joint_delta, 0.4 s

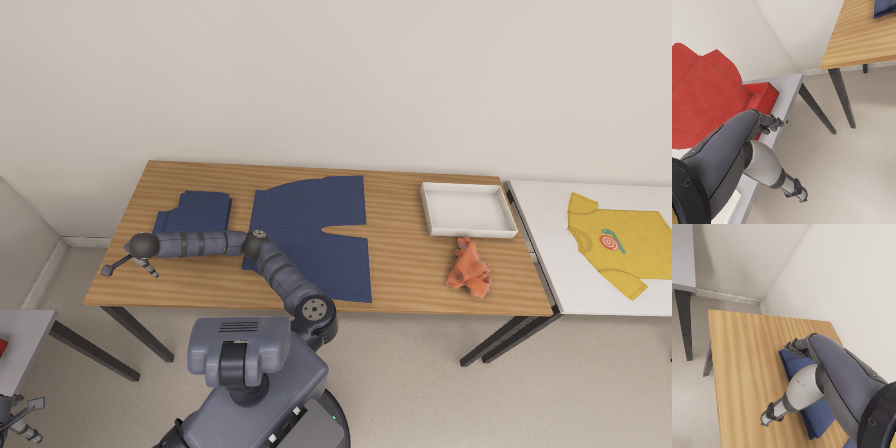R joints 79 13 -60 86 42 -97 57, 625 -17 159, 0 0 -100, 100 0 0, 96, tips 15 -12 123, 21 106 124, 4 106 125, -13 107 122, -28 104 102. L joints 8 74 21 127 74 -92 30, 425 392 175, 0 0 -100, -100 0 0, 96, tips 15 12 123, 21 -106 124, 4 -106 125, -13 -107 122, -28 -104 102. Torso joints 578. Base. Camera -149 32 1152, 36 -48 -80, -74 -67 7

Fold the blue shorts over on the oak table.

R500500500501500499500500 L499499502501500499500500 B500500354
